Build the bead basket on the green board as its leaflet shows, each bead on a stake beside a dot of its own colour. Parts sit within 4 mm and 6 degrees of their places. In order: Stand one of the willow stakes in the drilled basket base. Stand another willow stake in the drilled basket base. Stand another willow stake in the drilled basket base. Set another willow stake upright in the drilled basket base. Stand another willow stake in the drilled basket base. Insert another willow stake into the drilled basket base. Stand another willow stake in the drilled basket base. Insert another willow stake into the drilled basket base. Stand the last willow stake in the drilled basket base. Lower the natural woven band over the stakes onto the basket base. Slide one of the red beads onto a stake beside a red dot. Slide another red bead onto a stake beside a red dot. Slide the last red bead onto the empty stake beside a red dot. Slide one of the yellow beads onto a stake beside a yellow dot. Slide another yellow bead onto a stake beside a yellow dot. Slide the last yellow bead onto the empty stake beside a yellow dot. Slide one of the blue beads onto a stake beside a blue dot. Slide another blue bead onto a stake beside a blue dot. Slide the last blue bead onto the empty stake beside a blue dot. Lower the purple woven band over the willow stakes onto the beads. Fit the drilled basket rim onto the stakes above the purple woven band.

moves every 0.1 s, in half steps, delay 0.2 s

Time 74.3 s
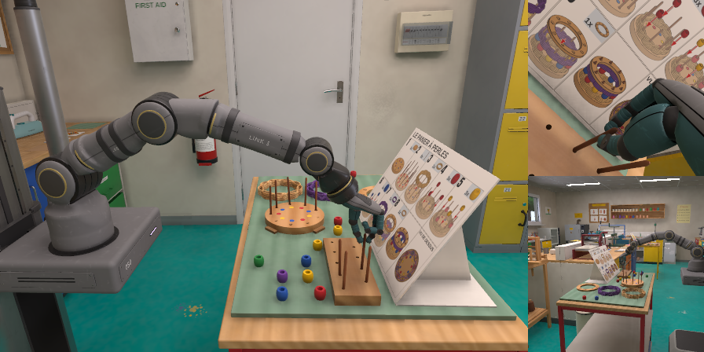C519 R549596417500600500600500495000t513530604i513548605m505537562e447529423

Ri500501500
hold
hold
Rt500494500i499506500
Rt500492500i499507500
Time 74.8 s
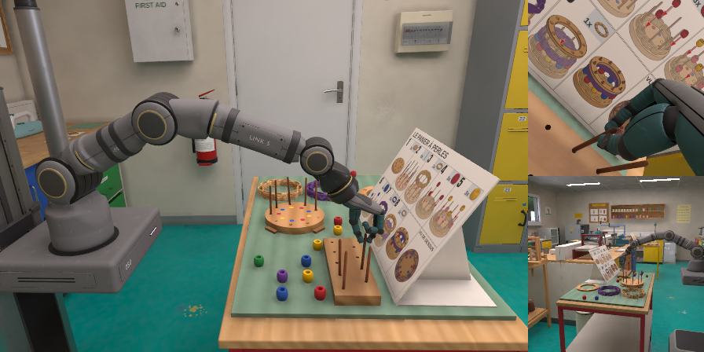C519 R549596417500600500600500495000t513531604i513548605m505537562e447530423

hold
hold
hold
hold
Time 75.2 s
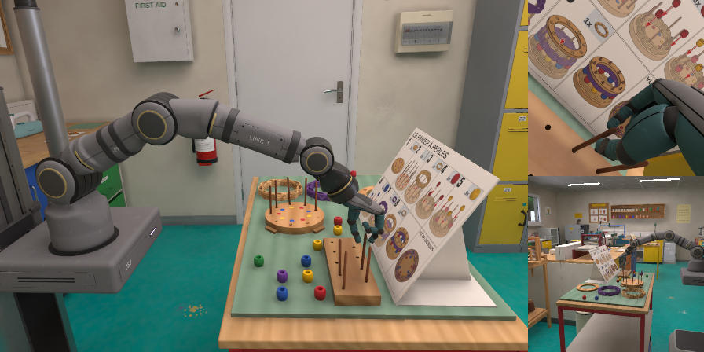C519 R549596417500600500600500495008t513525604i513554605m505537562e447529423

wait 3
R502500500t500503500i500497500
Rt500505500i500495500
hold
Rt500504500i501495500
Rt500504500
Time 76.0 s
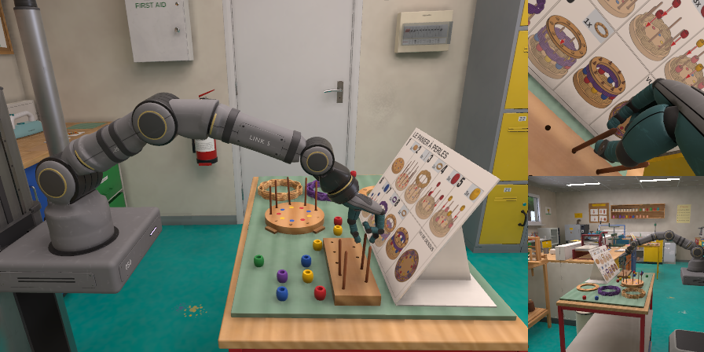C519 R550596417500600500600500495007t513525604i513553606m505537562e448530423

Rt500503499i500496499m501500499
Rt500501500i500499500m501500500
Rt500501499i500497499
Rt500503499i500496499m500500498
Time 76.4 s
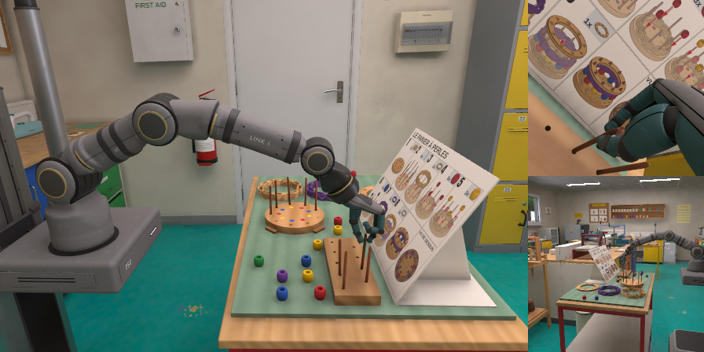C519 R550596418500600500600500495000t513530604i514548605m505537562e448530423

Rm500500497
hold
Rm500500497
hold
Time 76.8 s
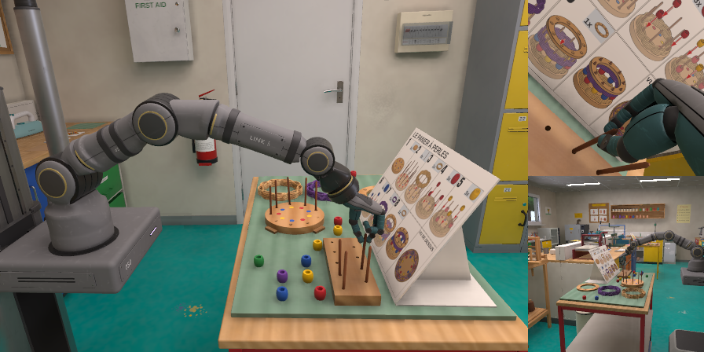C519 R550596418500600500600500495000t513530604i514546605m506537560e448530423

hold
R498480498i500498499
R498458500
R497428504
R491412513
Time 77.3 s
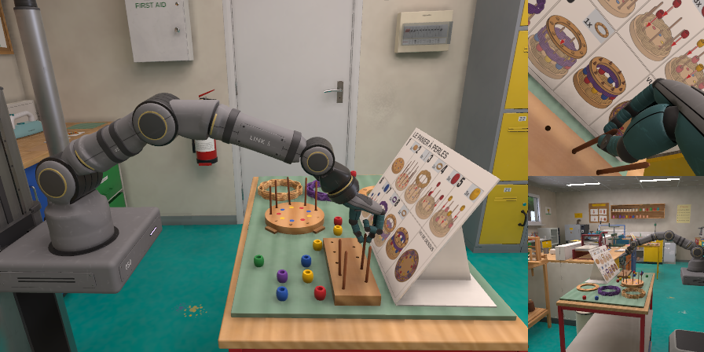C519 R550596418500600500600500496000t513530604i514546605m506537558e448530423

R469428543
R443454574
R423484601500500498500
R415496612502502498500
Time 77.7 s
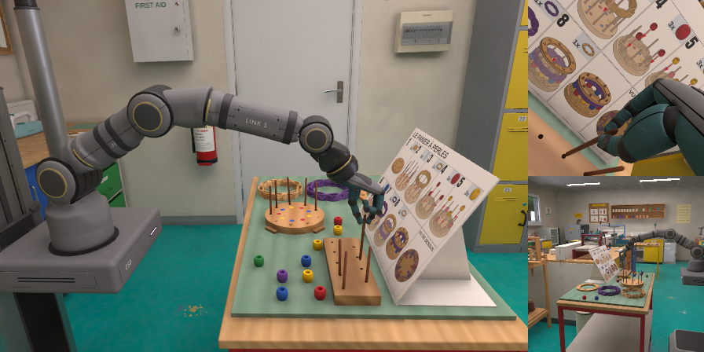C519 R548584419501600500600499495000t513530604i514546605m506537558e445525424

R413502613
R413504613502500498500
R413504613
R413504613502500498500
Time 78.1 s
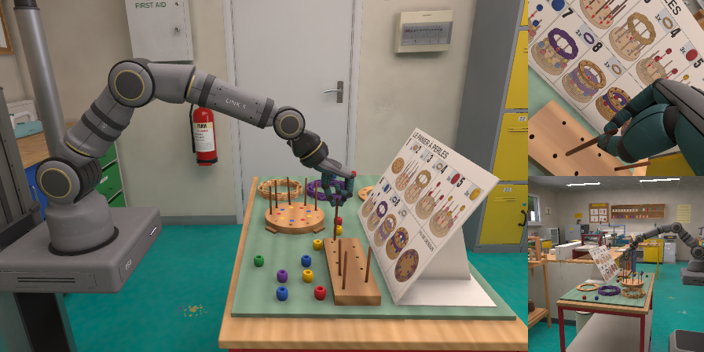C519 R536582437502600501600498495000t513530604i514546605m506537558e434511433

R415502614
R415502614
R415502614502500498500
R417504610
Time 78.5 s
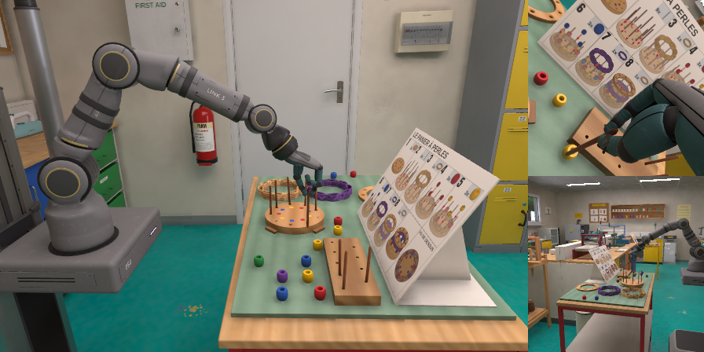C519 R522583455503600502600497495000t513530604i514546605m506537558e424504442

R429504594
R443502574
R465502544
R482500521
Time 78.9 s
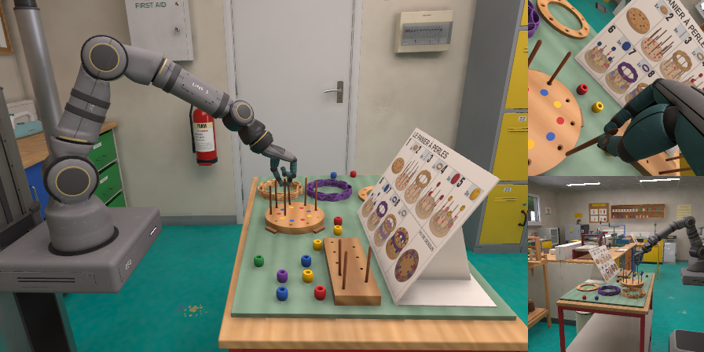C519 R509583473504600503600496495000t513530604i514546605m506537558e415501448

hold
R500500500
hold
hold
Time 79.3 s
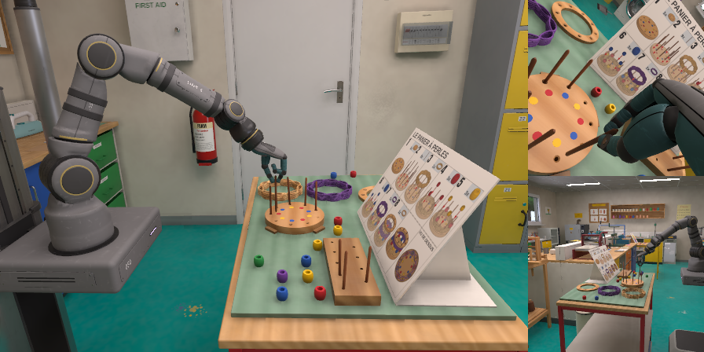C519 R504584479504600502600496495000t513530604i514546605m506537558e412501450

R500514500
R498526500
R498534500
R500528500
R500524498
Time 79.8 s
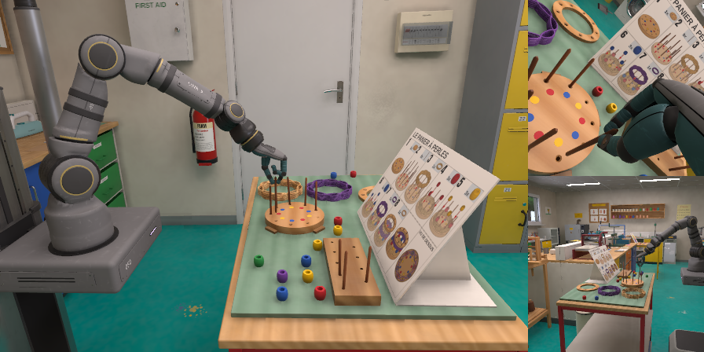C519 R504585479504600503600496495000t513530604i514546605m506537558e413501450

R500520498
R500520498
R503520496
R503522494
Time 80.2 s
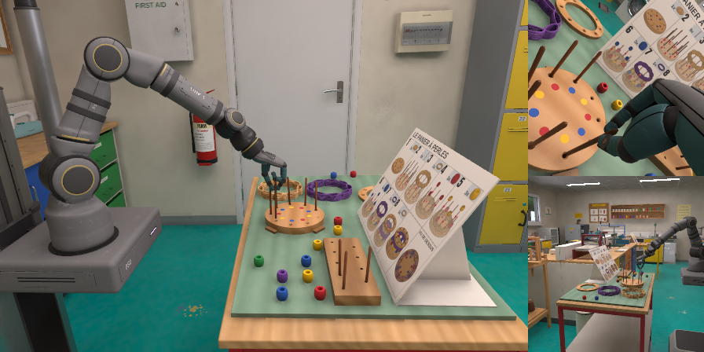C519 R504590479504600503600496495000t513530604i514546605m506537558e414502452

R505522493
R503516494
hold
hold
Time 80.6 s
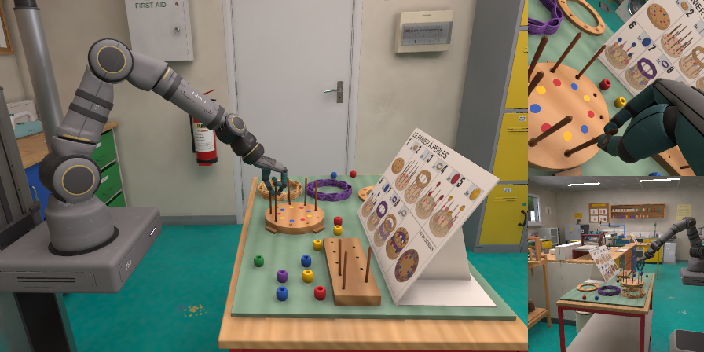C519 R504593479504600503600496495000t513530604i514546605m506537558e415503454

hold
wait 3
R503500496
hold
Rt501503500
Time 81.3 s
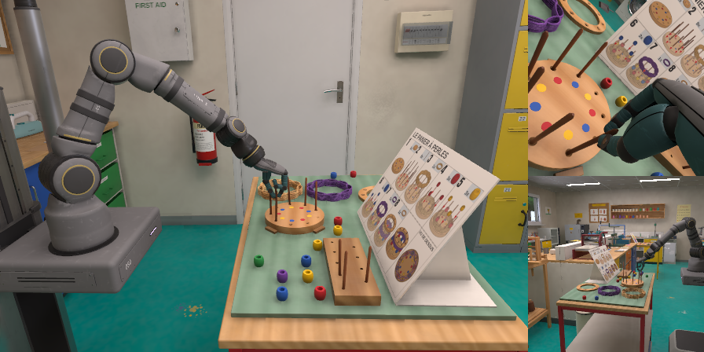C519 R504594479504600503600496495000t513530604i514546605m506537558e416504454

hold
hold
hold
Rt501502499
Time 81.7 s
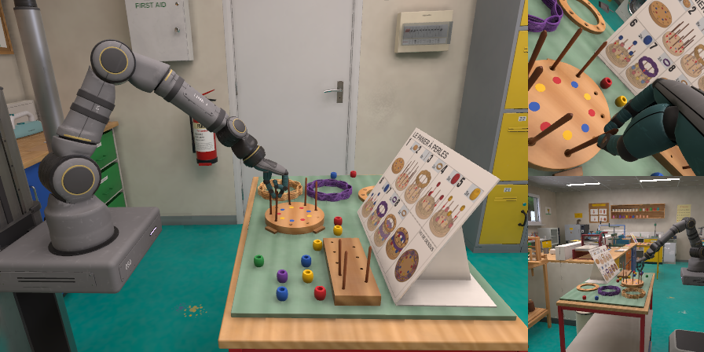C519 R505595479504600503600496495000t513531604i514546605m506537558e416504454

Rt500501500i500499500
Rt500499500i500501500
Rt500498500i500501500
Rt500498500i500502500
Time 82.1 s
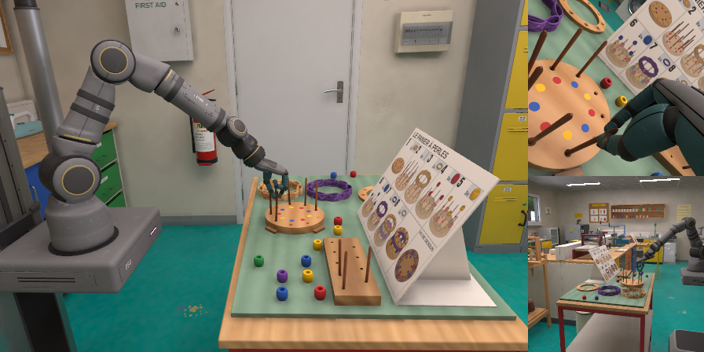C519 R505595479504600503600496495000t513530604i514547605m506537558e416504454

Rt500497500i500503500
Rt500496500i499505500m500500501
Ri499505500m500500502
Rm500499503
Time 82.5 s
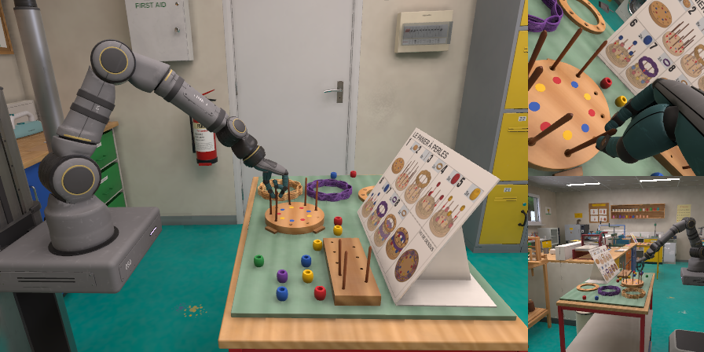C519 R505595479504600503600496495003t513528604i514549605m506537558e416504454

hold
R500494498m500500502
R500470498i500501500
R504444493m500501501
R518438461m500500501
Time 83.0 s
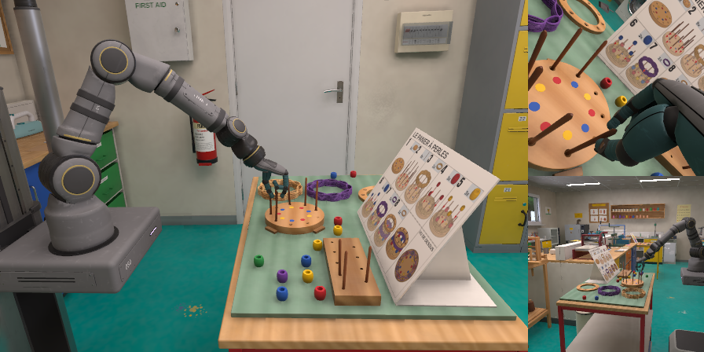C519 R505595479504600503600496495007t513525604i513553605m506536561e416504454

R535450423
R553472388500500502500
R560488371498500502500
R563498364
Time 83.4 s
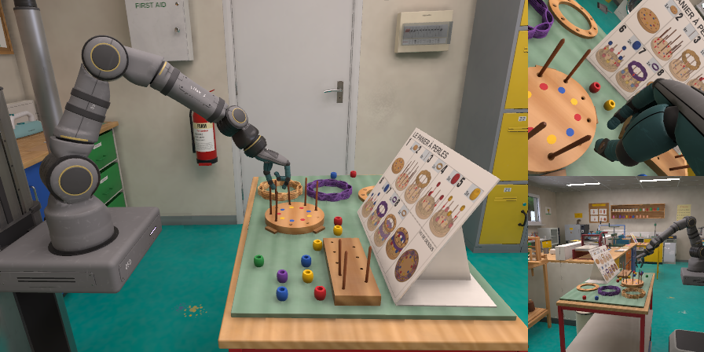C519 R507586474504600503600496495007t513525604i513554605m506536562e414501449

R564502362498500502500
R564504362
R564504362500500502500
R564504362500500502500
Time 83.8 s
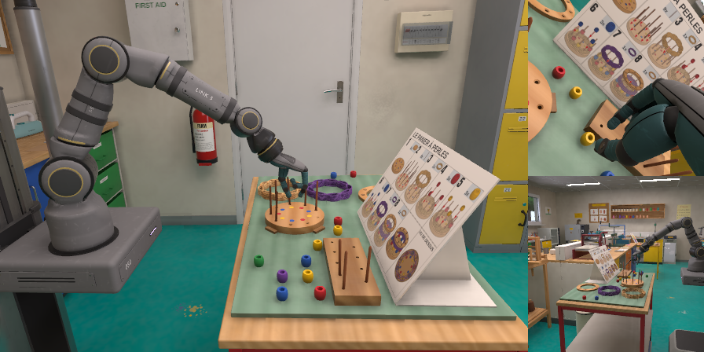C519 R516585453503600502600497495007t513525604i513554605m506536562e420502441

R564504362498500502500
R563504366498500502500
R558508373
R544522403
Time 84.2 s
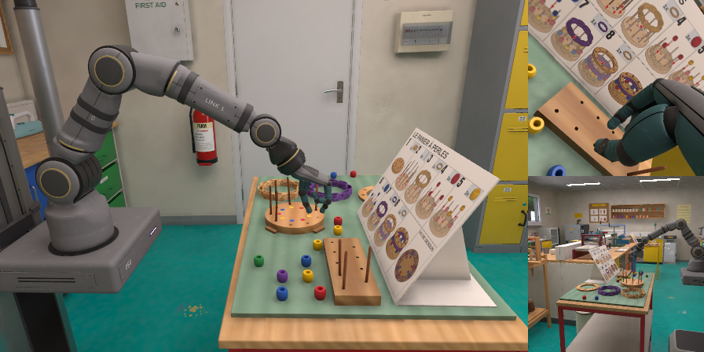C519 R527586431501600501600499495007t513525604i513554605m506536562e428507430

R529538436
R514550468
R507552487
R501540496
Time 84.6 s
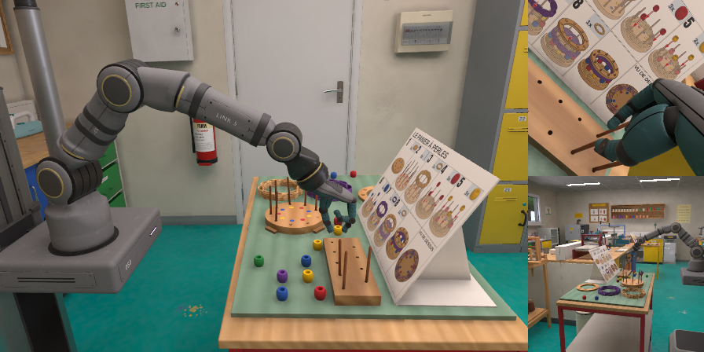C519 R535589414500600500600500495007t513525604i513554605m506536562e435514421

hold
R500508500
hold
hold
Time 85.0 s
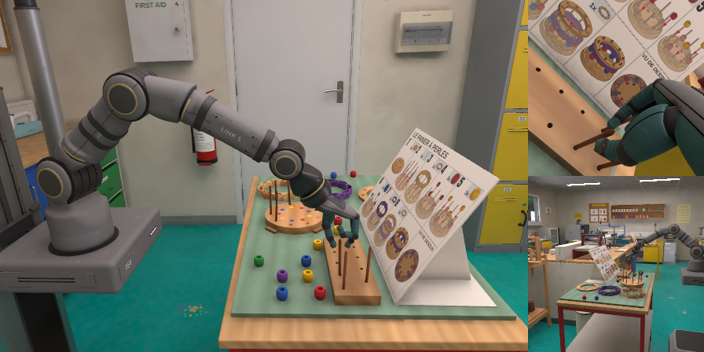C519 R535596412501600500600499495007t513525604i513554605m506536562e438517420

hold
Rt499504500i500496500
hold
hold
Rt501500500i500499500
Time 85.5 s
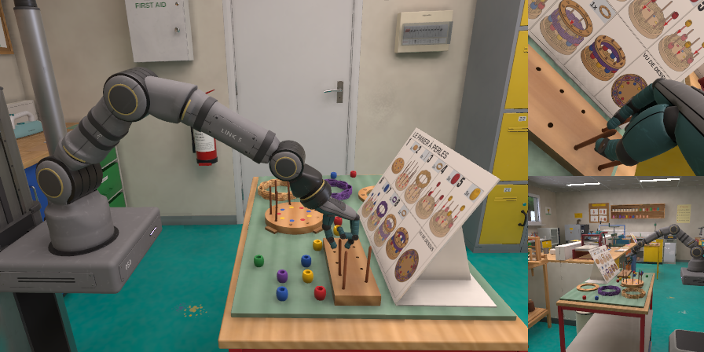C519 R535596412501600500600499495005t513527604i513552605m506536562e438517420

Rt501503499i501497499m500500499
Rt500501500i500499500m499500500
Ri500499500
Rt500502500i500498500m500500499
Rm500500498
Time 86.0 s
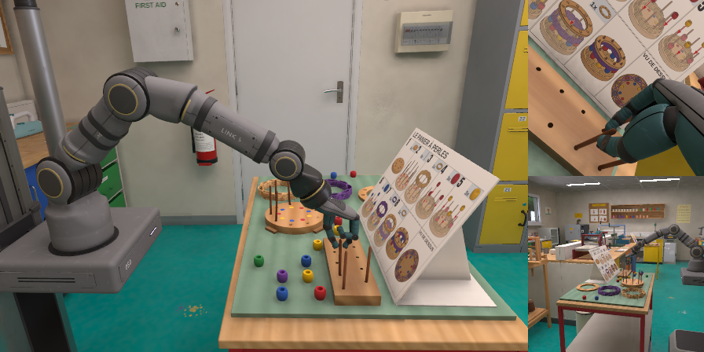C519 R535596412501600500600499495000t513530604i514549605m505536562e438517420

Rt500499500i500501500m500500501
Rt500503499i500498499m500501500
Rm500500499
Rm500500497
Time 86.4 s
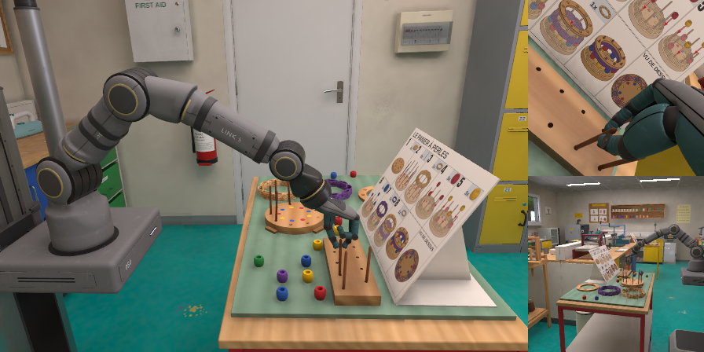C519 R535596412501600500600499495000t513531604i514548605m505536561e438517420

hold
Rm500500498
Rm500500498
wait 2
R500482500
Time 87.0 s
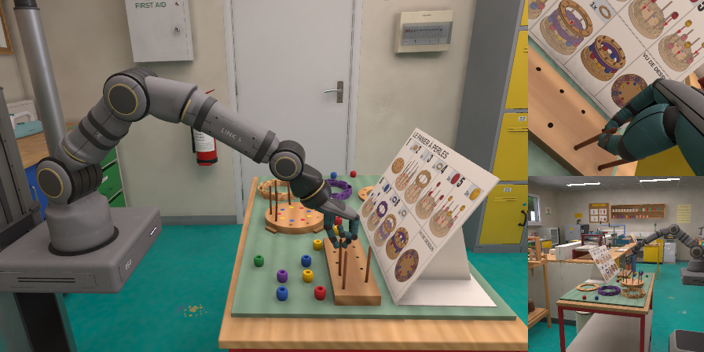C519 R535596412501600500600499495000t513532604i514548604m505537558e438517420

R500462500
R500432502
R498420510
R500428543
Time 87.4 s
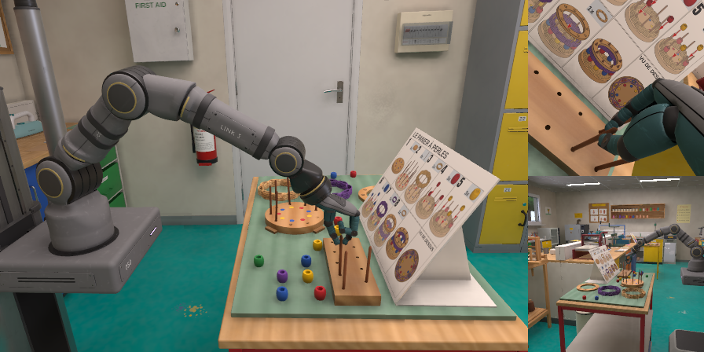C519 R536593412501600500600499495000t513532604i514548604m505537557e437516420

R499452579
R498478614502500500500
R497494628
R496502634
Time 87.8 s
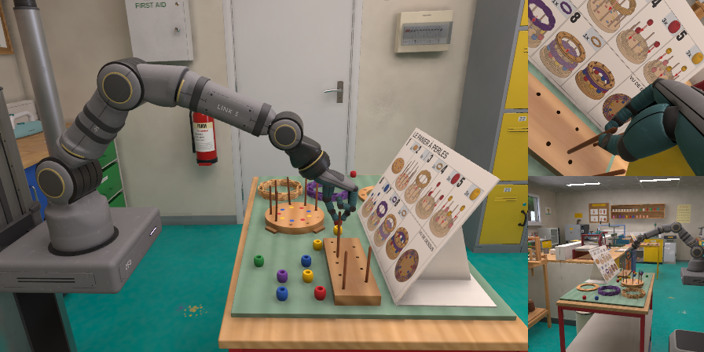C519 R535582420501600500600499495000t513532604i514548604m505537557e434513423

R496504634502500498500
R496504634
R496504634
R498504634502500498500
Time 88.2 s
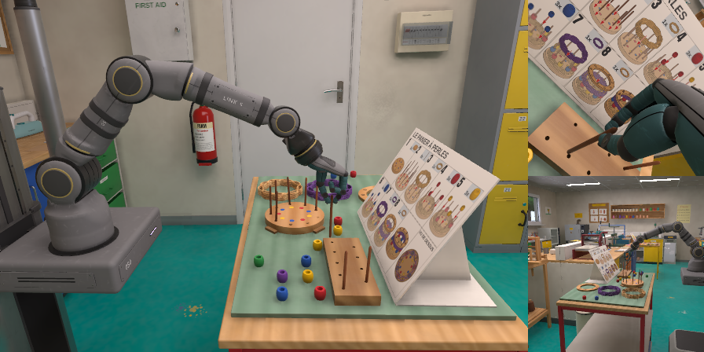C519 R535582441501600501600499494000t513532604i514548604m505537557e434511434

R499502632e505516558
R497502632e505520556
R497504628502500498500
R497504609
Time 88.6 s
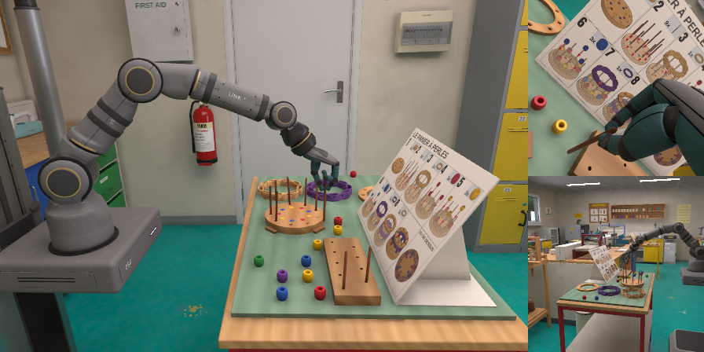C519 R535583463502600502600498494000t513532604i514548604m505537557e434513444

R498502585
R498500551500500498500
hold
R499500506
